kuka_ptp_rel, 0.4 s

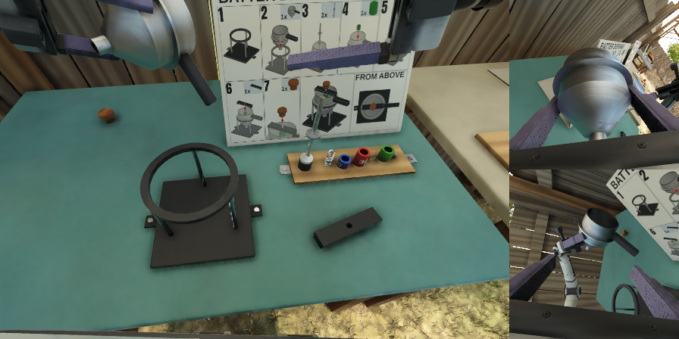R joints 56 34 -22 109 -78 70 62, 471 -31 292, 19 95 -25, 8 -27 -96, 128. L joints 61 62 -38 95 -57 62 14, 547 196 235, 38 -86 -35, -38 -49 79, 111. Torso joints 295. Base. Camera 145 2 397, 61 2 -79, 3 -100 0

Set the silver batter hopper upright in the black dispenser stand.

R: PTP_REL {A1 4.84, A2 -11.57, A3 -9.41, A4 -11.42, A5 -1.64, A6 -0.44, A7 5.04}
L: PTP_REL {A1 -5.48, A2 -2.99, A3 4.18, A4 -4.47, A5 13.99, A6 9.47, A7 -10.61}
L: GRIP(100.7)
